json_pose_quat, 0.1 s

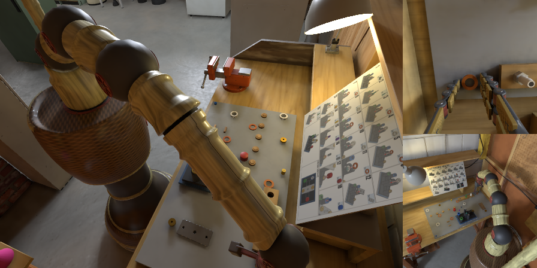R 381 -710 820, 0 0 -100, 64 77 0, 44. Base. Camera 244 -775 1522, 17 65 -74, 94 -34 -8
{"arm": {"position": [0.381, -0.710, 0.820], "rotation": [0.003, -0.341, -0.940, -0.002], "gripper": 0.044}, "base": [0.000, 0.000, 0.000]}

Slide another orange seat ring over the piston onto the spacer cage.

{"arm": {"position": [0.380, -0.710, 0.815], "rotation": [0.002, -0.341, -0.940, -0.001]}}
